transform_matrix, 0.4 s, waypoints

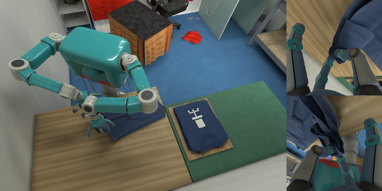R 299 82 206, -30 18 -94, -66 -75 7, 0, tips 0 -5 121, 75 0 122, 0 7 125, -76 0 122. L 447 241 207, 27 20 -94, -64 -70 -33, 0, tips 0 9 121, 75 0 122, 0 -4 124, -75 0 122. Base. Camera 643 575 1132, -47 -18 -86, -35 94 0
right matrix: 0.685 -0.662 -0.304 0.299 -0.642 -0.746 0.178 0.082 -0.345 0.073 -0.936 0.206; gripper: 0.000; thumb: 0.000 -0.005 0.121; index: 0.075 0.000 0.122; middle: 0.000 0.007 0.125; ring: -0.076 0.000 0.122
left matrix: 0.723 -0.636 0.270 0.447 -0.688 -0.697 0.202 0.241 0.060 -0.332 -0.942 0.207; gripper: 0.000; thumb: 0.000 0.009 0.121; index: 0.075 0.000 0.122; middle: 0.000 -0.004 0.124; ring: -0.075 0.000 0.122
base: 0.000 0.000 0.000

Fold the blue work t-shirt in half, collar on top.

right matrix: 0.675 -0.659 -0.332 0.266 -0.635 -0.748 0.196 0.112 -0.377 0.078 -0.923 0.224; thumb: 0.000 0.024 0.096; middle: 0.000 -0.035 0.076
left matrix: 0.721 -0.629 0.291 0.414 -0.690 -0.691 0.214 0.271 0.067 -0.355 -0.932 0.225; thumb: 0.000 -0.018 0.099; middle: 0.000 0.036 0.076; ring: -0.076 0.000 0.122
